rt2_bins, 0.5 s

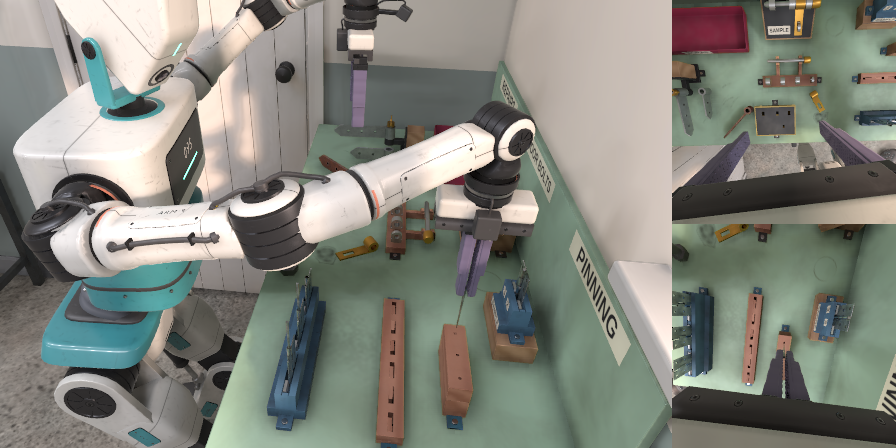R 608 -207 1028, 0 1 -100, 99 -12 0, 5. L 449 231 1134, 0 0 -100, 0 -100 0, 128. Base. Camera 401 -770 1545, 1 81 -58, 100 0 2

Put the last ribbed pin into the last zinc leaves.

0 60 151 156 130 128 128 254 128 128 128 128 128 128 0 128 128 128
